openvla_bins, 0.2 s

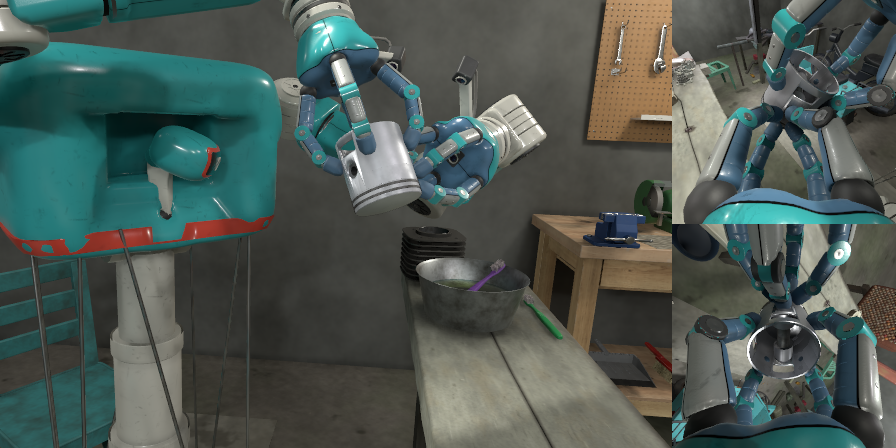R 30 -66 470, 30 93 -19, -14 -16 -98, 54, tips 0 -37 122, 37 0 122, 0 30 122, -30 0 122. L 76 -45 493, -65 33 -69, -61 -76 21, 9, tips 0 11 123, 11 0 123, 0 -12 123, -11 0 123. Camera 331, 4 -98 -21

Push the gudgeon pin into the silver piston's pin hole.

128 128 128 128 128 128 79 128 128 128 128 128 128 128 127 128 128 128 128 127 127 127 128 128 128 19 128 128 128 128 128 128 128 128 128 128 128 128
